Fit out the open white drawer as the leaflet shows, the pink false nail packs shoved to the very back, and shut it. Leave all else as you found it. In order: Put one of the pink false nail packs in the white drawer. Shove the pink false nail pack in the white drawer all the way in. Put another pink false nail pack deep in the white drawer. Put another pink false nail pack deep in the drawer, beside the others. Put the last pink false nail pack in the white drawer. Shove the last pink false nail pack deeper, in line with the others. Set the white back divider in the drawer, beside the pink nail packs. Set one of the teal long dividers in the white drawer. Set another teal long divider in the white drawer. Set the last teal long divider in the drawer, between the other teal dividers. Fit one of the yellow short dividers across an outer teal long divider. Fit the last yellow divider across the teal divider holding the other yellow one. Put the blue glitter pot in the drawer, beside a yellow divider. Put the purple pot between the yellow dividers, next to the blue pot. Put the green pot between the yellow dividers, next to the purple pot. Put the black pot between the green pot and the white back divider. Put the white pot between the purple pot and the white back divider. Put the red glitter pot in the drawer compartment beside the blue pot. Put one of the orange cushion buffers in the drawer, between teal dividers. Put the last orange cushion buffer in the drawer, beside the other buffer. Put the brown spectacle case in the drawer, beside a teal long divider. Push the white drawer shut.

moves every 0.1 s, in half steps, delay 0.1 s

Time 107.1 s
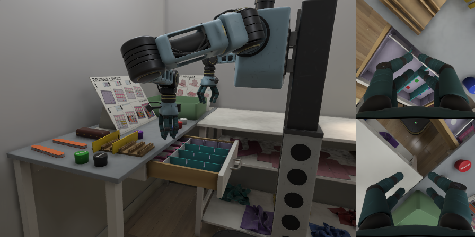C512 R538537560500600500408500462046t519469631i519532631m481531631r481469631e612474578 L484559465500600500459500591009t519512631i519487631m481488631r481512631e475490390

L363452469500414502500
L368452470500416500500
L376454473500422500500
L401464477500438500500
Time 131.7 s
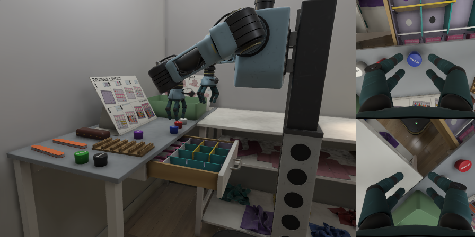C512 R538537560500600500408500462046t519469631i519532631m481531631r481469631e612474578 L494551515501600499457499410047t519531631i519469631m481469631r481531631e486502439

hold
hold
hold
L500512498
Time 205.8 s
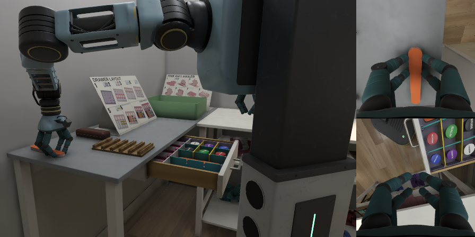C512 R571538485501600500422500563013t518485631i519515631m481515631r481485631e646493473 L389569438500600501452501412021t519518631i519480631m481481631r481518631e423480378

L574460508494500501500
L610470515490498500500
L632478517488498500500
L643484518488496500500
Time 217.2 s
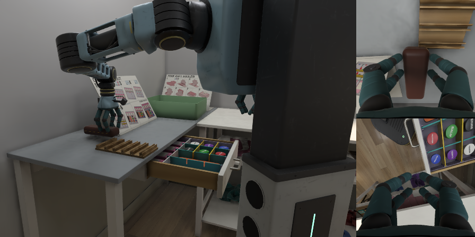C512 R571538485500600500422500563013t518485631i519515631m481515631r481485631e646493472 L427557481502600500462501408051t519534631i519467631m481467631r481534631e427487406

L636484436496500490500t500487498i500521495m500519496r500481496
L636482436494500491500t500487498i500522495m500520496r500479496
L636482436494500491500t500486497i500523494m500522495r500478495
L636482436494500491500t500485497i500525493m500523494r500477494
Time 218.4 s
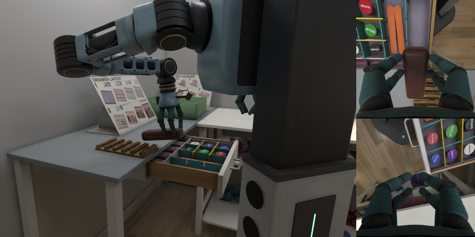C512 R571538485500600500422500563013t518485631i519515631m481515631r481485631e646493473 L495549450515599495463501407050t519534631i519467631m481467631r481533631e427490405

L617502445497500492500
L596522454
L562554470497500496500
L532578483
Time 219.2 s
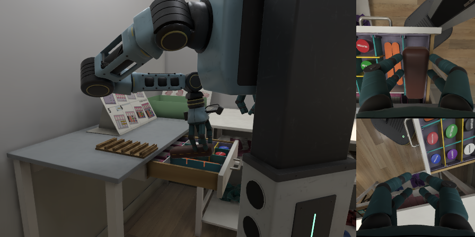C512 R571538485500600500422500563013t518485631i519515631m481515631r481485631e646493473 L519562439520598492463499407050t519534631i519467631m481467631r481533631e437504415

hold
hold
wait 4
L498498498
hold
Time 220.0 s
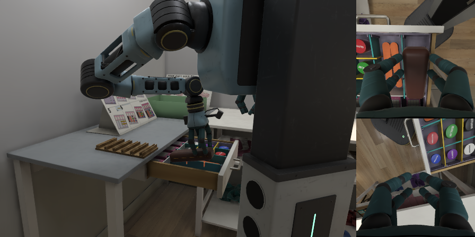C512 R572538485500600500422500563013t518485631i519515631m481515631r481485631e646493473 L519564439520598492463500407050t519534631i519467631m481467631r481533631e437504414

hold
hold
L500516500500502500500
L502534502
L502552500500504500500
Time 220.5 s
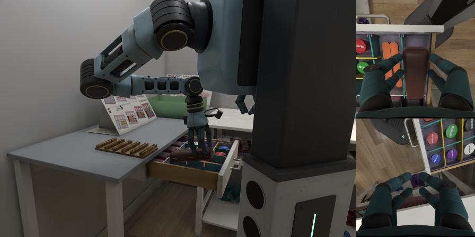C512 R571538485500600500422500563013t518485631i519515631m481515631r481485631e646493473 L518564439520598492463500407050t519534631i519467631m481467631r481533631e437504414

L500556500502502500500
L500550498
L500540498t500489499i500518496m500517497r500483497
L500524498t500496499i500506499m500506499r500494499
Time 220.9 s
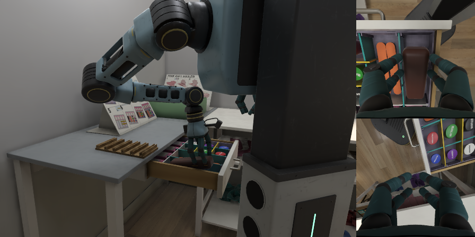C512 R572538485500600500422500563013t518485631i519515631m481515631r481485631e646493473 L519574439520598492462500408050t519534631i519467631m481467631r481533631e439507413

L500510498500500500500t500501500i500499500m500499500r500501500
L500504498t500503500i500497500m500497500r500503500
Lt500503500i500497500m500497500r500503500
hold
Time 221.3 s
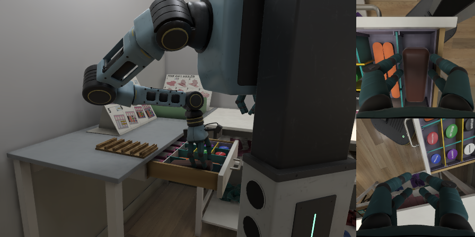C512 R572538485500600500422500563013t518485631i519515631m481515631r481485631e646493473 L519577439520598492462500408054t519536631i519465631m481465631r481535631e440508413

Lm500498500
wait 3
Li500499500m500499500
hold
hold
R502510498503516506500 L490476502500496502500i500499500
R501526496504534512500 L479452505499488504500
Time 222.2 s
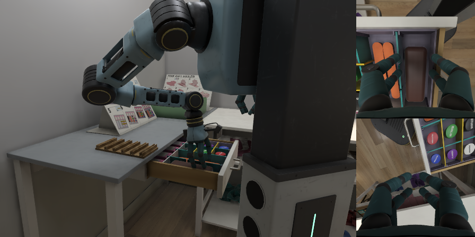C512 R572538485500600500422500563013t518485631i519515631m481515631r481485631e646493473 L519577439520598492462500408058t519537631i519463631m481463631r481537631e439508413

R505548495503564522500 L450428516499472508500
R507566493503586530500 L425418522498458514500e458444478
R507578495500604538500 L403412530497448517500
R509582493497610543500 L396408533497444519500
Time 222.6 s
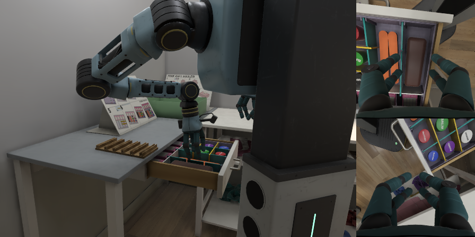C512 R572543485493600502439494579013t518485631i519515631m481515631r481485631e652493467 L514569441518598493471499404059t519537631i519463631m481462631r481537631e435503410

R509584494489610546500 L394408533499442518500
R509582493485604547500 L394406533501442518500
R507568495484586541500 L398410532501444518500
R505550493487564532500 L403414530503446516500
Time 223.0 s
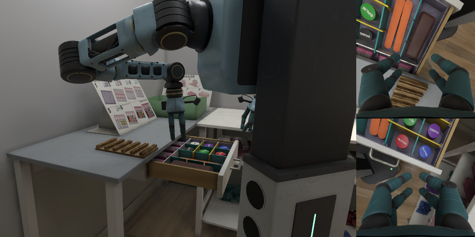C512 R573559484470595511507491599014t518485631i519515631m481515631r481485631e660489457 L494551448509600497507497400059t519537631i519462631m481462631r481537631e428492404

R503530495491538520500 L423432524502458514500
L444450517502470510500
L467472509501482506500
hold
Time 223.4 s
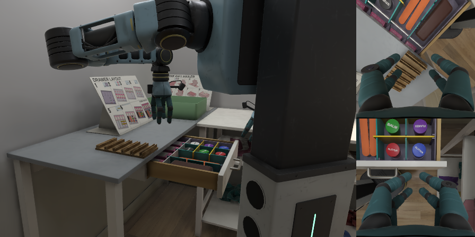C512 R573565484461591515536500593014t518485631i519515631m481515631r481485631e662487454 L480539452502600500533499406059t519537631i519462631m481462631r481537631e425485399

hold
hold
hold
R500514498
R500534498
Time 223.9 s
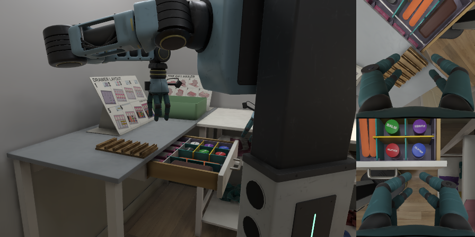C512 R573566484461591515536500593014t518485631i519515631m481515631r481485631e662487454 L478538453500600500537500407059t519537631i519462631m481462631r481537631e424484398

R500564498
R502586500
R500598500
R498596498
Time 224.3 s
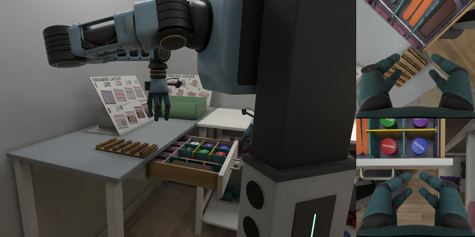C512 R573574484460591515536500593014t518485631i519515631m481515631r481485631e661493454 L478538453500600500537500407059t519537631i519462631m481462631r481537631e424484398

R490570502
R481538505e477534510
R473512508
R469502511
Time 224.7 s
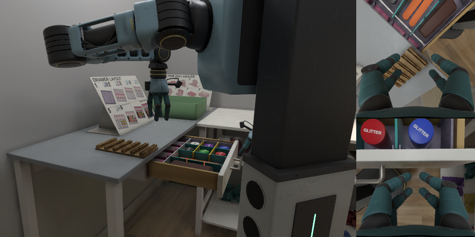C512 R571588484460591515536500593014t518485631i519515631m481515631r481485631e657501454 L478538453500600500537500407059t519537631i519462631m481462631r481537631e424484398

R460498514
R448498518
R433498525
R422498529
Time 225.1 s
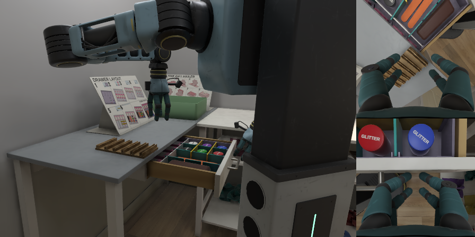C512 R566588487461591515537500593013t518485631i519514631m481515631r481485631e653506456 L479537453500600500537500407059t519537631i519462631m481462631r481537631e424484398

R418498529
R416498530i500502501
R418498529
R418498529
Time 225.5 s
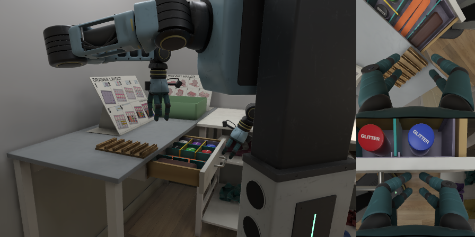C512 R553588492461591515537500593013t518485631i519514631m481515631r481485631e643513460 L478538453500600500537500407059t519537631i519462631m481462631r481537631e424484398

R418498529
R416496532
R416496532
R416496532e419514527
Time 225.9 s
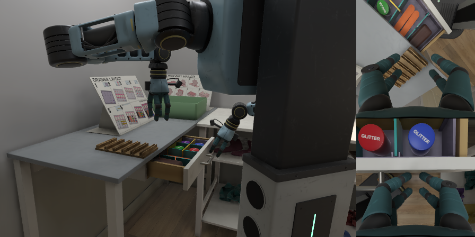C512 R540588497461591515537500593014t518485631i519515631m481515631r481485631e631519464 L478538453500600500537500407059t519537631i519462631m481462631r481537631e424484398

R418496529
R420496529
R425496526
R433496525
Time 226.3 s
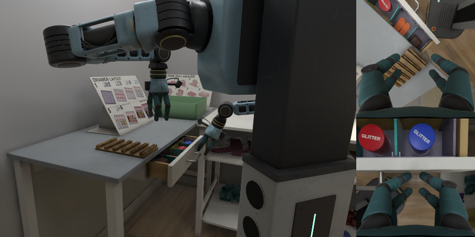C512 R526588502461591515537500593014t518485631i519515631m481515631r481485631e618521468 L478538453500600500537500407059t519537631i519462631m481462631r481537631e424484398

R444498519
R454498515
R463498512
R467496511
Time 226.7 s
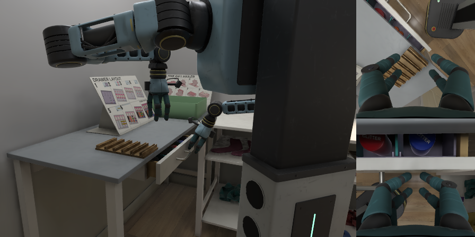C512 R516588506461591515537500593015t518485631i519516631m481515631r481485631e607522470 L478538453500600500537500407059t519537631i519462631m481462631r481537631e424484398

R469498511
R471498511
hold
R490496504i500499500
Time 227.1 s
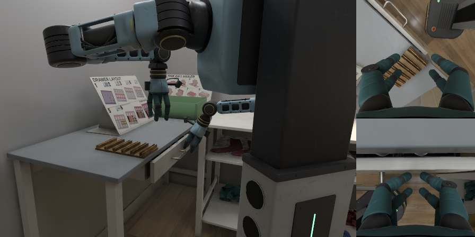C512 R511588508461591515537500593015t518485631i519516632m481515631r481485631e601521470 L478538453500600500537500407059t519537631i519462631m481462631r481537631e424484398

hold
hold
R498498498i500499499
R494498501
R490498502
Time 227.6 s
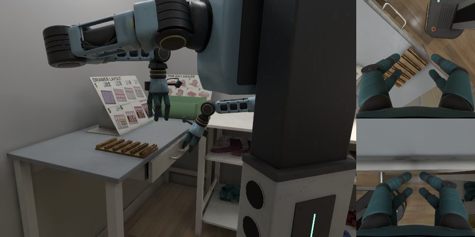C512 R510588509461591515537500593014t518485631i519516631m481515631r481485631e600521470 L478538453500600500537500407059t519537631i519462631m481462631r481537631e424484398

R486498504
R486498504
R486498504
R486496504
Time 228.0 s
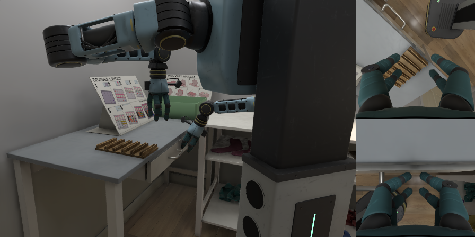C512 R508588509461591515537500593014t518485631i519516631m481515631r481485631e598521470 L478538453500600500537500407059t519537631i519462631m481462631r481537631e424484398

R485496504i500498500
R485496504
R483496505
R500500498500500500500
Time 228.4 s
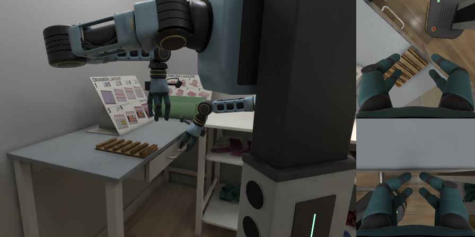C512 R507588510461591515537500593014t518485631i519515631m481515631r481485631e596521471 L478538453500600500537500407059t519537631i519462631m481462631r481537631e424484398

R500498498
Rt501501500
hold
Ri500499501
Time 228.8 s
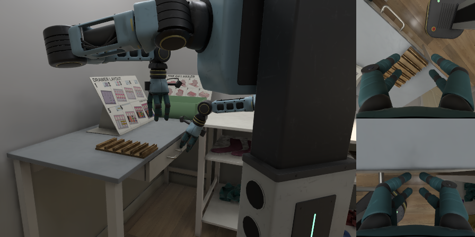C512 R507588510462591515537500593014t518485631i519515631m481515631r481485631e596521471 L478538453500600500537500407059t519537631i519462631m481462631r481537631e424484398

hold
R500498498502498502500
R513498492
R530496485t501496500i500504500m500504500r500495500
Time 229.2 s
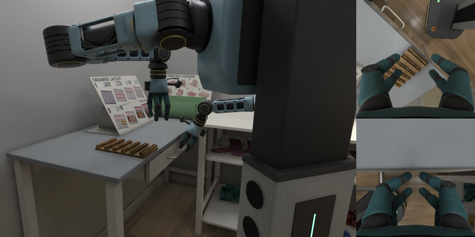C512 R507588510461591516537500593013t519485631i519515632m481515631r481485631e596521471 L478538453500600500537500407059t519537631i519462631m481462631r481537631e424484398

R555484477t500486500i500514500m500513500r500486500
R570466471t500487500r500487500
R580444469
R582430469i500504499
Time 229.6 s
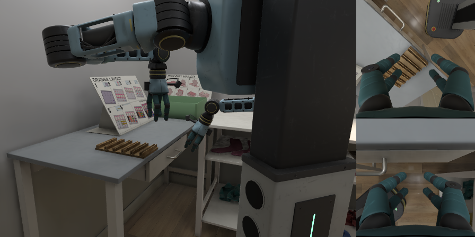C512 R516585506461591516536499593036t519473631i519525632m481525631r481474631e606522470 L478538453500600500537500407059t519537631i519462631m481462631r481537631e424484398

R571432475
R555446477498500500500
R532466487
R517482493
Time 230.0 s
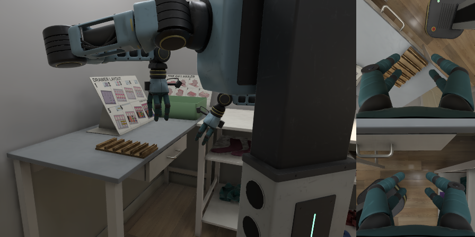C512 R527574502461590516537499593039t519472631i519528631m481528631r481472631e620519469 L478538453500600500537500407059t519537631i519462631m481462631r481537631e424484398

hold
hold
hold
hold
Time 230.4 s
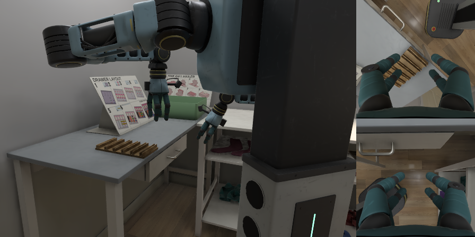C512 R528573502461591516537500593040t519472631i519528631m481528631r481472631e622519469 L478538453500600500537500407059t519537631i519462631m481462631r481537631e424484398

hold
hold
hold
hold
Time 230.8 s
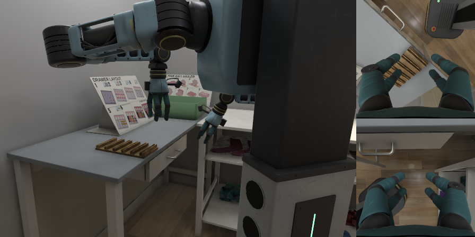C512 R528573502461591515537500593040t519472631i519528631m481528631r481472631e622519469 L478538453500600500537500407059t519537631i519462631m481462631r481537631e424484398

hold
hold
hold
hold
